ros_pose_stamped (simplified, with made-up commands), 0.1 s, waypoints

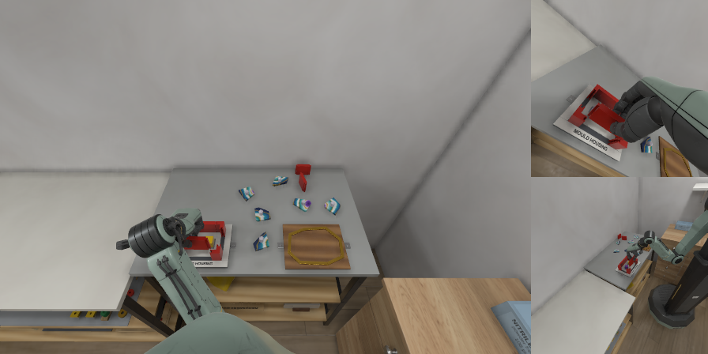R 83 505 135, 4 -2 -100, 57 82 1, 9, tips 20 40 149, 31 68 150, 9 68 150, -13 52 68. Base. Head 56 45. Camera 75 67 778, 40 59 -71, 83 -56 0
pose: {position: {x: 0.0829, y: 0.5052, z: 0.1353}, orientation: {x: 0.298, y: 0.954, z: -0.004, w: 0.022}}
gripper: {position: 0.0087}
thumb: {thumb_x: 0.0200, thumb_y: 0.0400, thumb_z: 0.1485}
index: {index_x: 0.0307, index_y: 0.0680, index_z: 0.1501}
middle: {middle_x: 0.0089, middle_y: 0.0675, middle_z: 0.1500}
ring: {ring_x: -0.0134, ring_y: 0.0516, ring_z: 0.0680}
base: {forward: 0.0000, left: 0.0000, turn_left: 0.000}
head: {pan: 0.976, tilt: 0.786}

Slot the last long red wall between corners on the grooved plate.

pose: {position: {x: 0.0782, y: 0.5006, z: 0.1264}, orientation: {x: 0.298, y: 0.954, z: -0.008, w: 0.022}}
gripper: {position: 0.0000}
thumb: {thumb_x: 0.0216, thumb_y: 0.0568, thumb_z: 0.1427}
index: {index_x: 0.0291, index_y: 0.0599, index_z: 0.1471}
middle: {middle_x: 0.0076, middle_y: 0.0589, middle_z: 0.1459}
ring: {ring_x: -0.0133, ring_y: 0.0510, ring_z: 0.0683}
head: {pan: 0.971, tilt: 0.785}
